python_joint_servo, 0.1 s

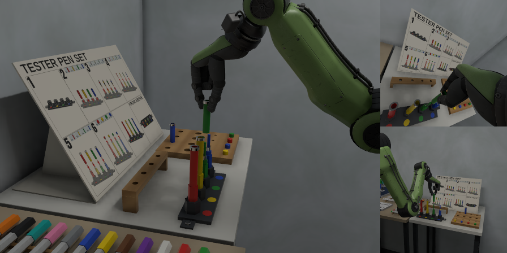R joints 9 19 132 -107 31, 456 -263 1041, 3 -1 -100, 88 -47 3, 2, tips 15 34 125, 16 58 126, 7 44 67, -10 41 60. Torso joints 812. Camera 269 366 1208, 31 -90 -31, -94 -34 3
arm.servo_j([0.150, 0.328, 2.305, -1.862, 0.542])
arm.gripper.move(0.002)
arm.move_thumb(0.015, 0.034, 0.125)
arm.move_index(0.016, 0.058, 0.126)
arm.move_middle(0.007, 0.044, 0.067)
arm.move_ring(-0.010, 0.041, 0.060)
torso.move(0.812)

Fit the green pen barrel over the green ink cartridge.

arm.servo_j([0.143, 0.326, 2.295, -1.842, 0.537])
arm.gripper.move(0.000)
arm.move_thumb(0.017, 0.041, 0.123)
arm.move_index(0.017, 0.052, 0.124)
